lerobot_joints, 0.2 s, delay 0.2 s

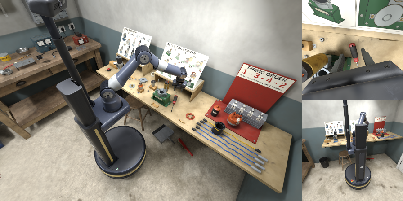R joints 39 52 64 14 60 -67, 537 -326 943, 19 11 -97, 37 -93 -3, 53. Torso joints 536. Base. Camera -321 -719 1771, 53 44 -73, 63 -77 0
{"j1.pos": 38.9, "j2.pos": 52.3, "j3.pos": 64.1, "j4.pos": 14.0, "j5.pos": 59.7, "j6.pos": -67.3, "grip.pos": 48, "t1.pos": 536.0, "forward.pos": 0.0, "left.pos": 0.0, "turn_left.pos": 0.0}

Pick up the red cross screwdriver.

{"j1.pos": 37.6, "j2.pos": 56.5, "j3.pos": 67.5, "j4.pos": 11.9, "j5.pos": 50.6, "j6.pos": -64.6, "grip.pos": 48, "t1.pos": 536.1, "forward.pos": 0.0, "left.pos": -0.1, "turn_left.pos": 0.0}
